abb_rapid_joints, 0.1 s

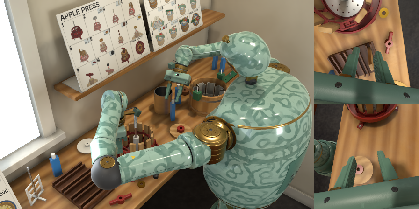R joints 90 46 -87 103 -82 75 -77, 442 -86 184, -17 64 -75, 96 27 1, 41. L joints 97 68 -85 122 -125 116 -107, 397 303 192, 0 -1 -100, -84 54 0, 28. Torso joints 349. Base. Camera -287 916 1057, 51 -63 -59, -77 -63 1
T_ROB_R: MoveAbsJ [90.5,45.8,-87.1,103.3,-82.2,74.8,-77.3], vmax, fine, tool0;
T_ROB_R: g_MoveTo 40.5;
T_ROB_L: MoveAbsJ [97.2,67.8,-84.5,121.7,-125.2,116.4,-107.2], vmax, fine, tool0;
T_ROB_L: g_MoveTo 27.9;
Set_torso [348.8];
Set_base [0.0,0.0,0.0];

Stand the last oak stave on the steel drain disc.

T_ROB_L: MoveAbsJ [95.3,72.4,-83.8,118.0,-127.2,116.6,-96.3], vmax, fine, tool0;
Set_base [0.0,0.1,0.0];
